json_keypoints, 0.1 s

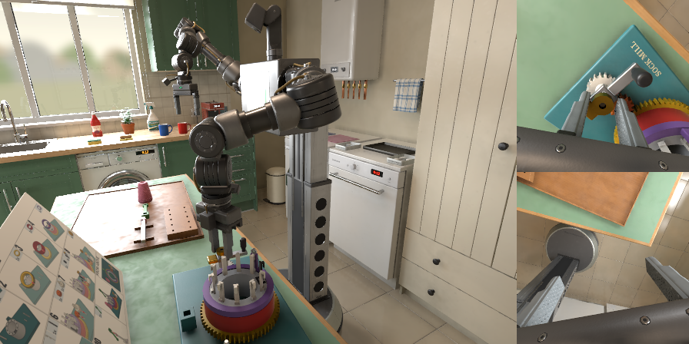R 371 -228 347, 0 0 -100, 50 -87 0, 110. L 476 489 78, 0 0 -100, -44 90 0, 34. Base. Camera 653 1111 482, -40 -87 -31, -90 43 -4
{"right": {"points": [371.2, -227.8, 467.2, 338.9, -171.4, 347.2, 404.1, -283.8, 347.2]}, "left": {"points": [476.7, 489.1, 197.8, 464.3, 513.5, 77.8, 488.1, 464.7, 77.7]}, "base": [0.0, 0.0, 0.000]}

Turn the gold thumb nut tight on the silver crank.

{"right": {"points": [371.3, -228.1, 467.1, 338.9, -171.6, 347.2, 404.1, -284.1, 347.1]}, "left": {"points": [475.9, 488.9, 198.0, 466.3, 507.4, 78.1, 484.4, 470.4, 78.0]}, "base": [-0.1, 0.0, 0.000]}
